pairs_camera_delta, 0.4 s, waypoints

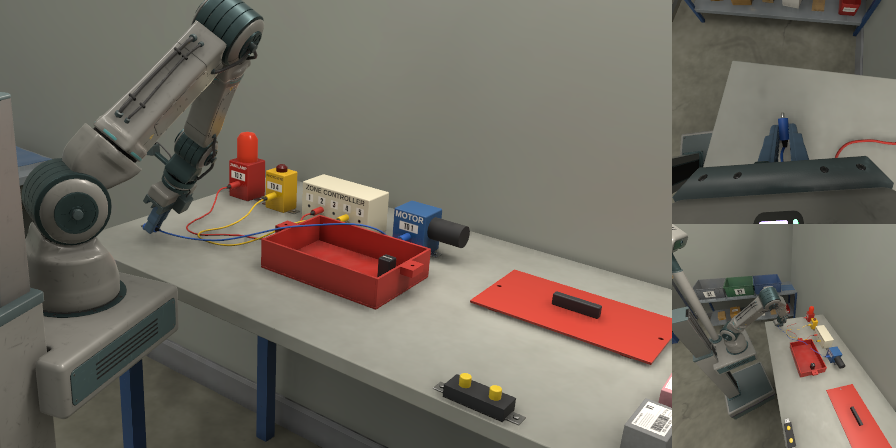R -394 3 1711, -50 71 50, 41 -31 86, 13. Base. Camera 1470, 5 -93 -36

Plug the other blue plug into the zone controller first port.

position x=+64 y=-42 z=+5 rotation rx=-1.2 ry=+25.4 rz=+9.7 grip=-13 | base forward=+0 left=+0 turn_left=+0.0
